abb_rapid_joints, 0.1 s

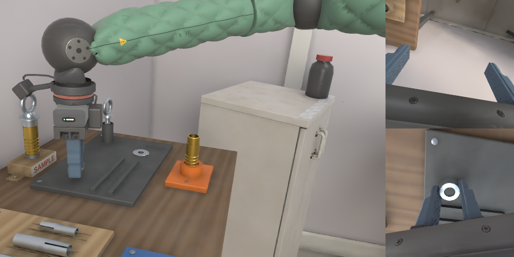R joints 94 55 -106 97 -90 77 21, 811 -375 28, 0 0 -100, 34 -94 0, 27. L joints 96 39 -87 89 94 -97 51, 868 190 237, 0 0 -100, 0 100 0, 110. Torso joints 558. Base. Camera 544 117 302, 12 -94 -33, -98 -16 9
T_ROB_R: MoveAbsJ [94.4,55.2,-105.9,96.7,-89.6,77.0,21.4], vmax, fine, tool0;
T_ROB_R: g_MoveTo 26.8;
T_ROB_L: MoveAbsJ [96.3,38.5,-86.7,88.9,94.4,-97.0,50.8], vmax, fine, tool0;
T_ROB_L: g_MoveTo 110.0;
Set_torso [558.0];
Set_base [0.0,0.0,0.0];

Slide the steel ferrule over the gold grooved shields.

T_ROB_R: MoveAbsJ [96.2,59.5,-105.2,101.8,-89.5,79.2,14.6], vmax, fine, tool0;
T_ROB_R: g_MoveTo 18.9;
T_ROB_L: MoveAbsJ [96.4,38.6,-86.7,89.0,94.4,-97.0,50.9], vmax, fine, tool0;
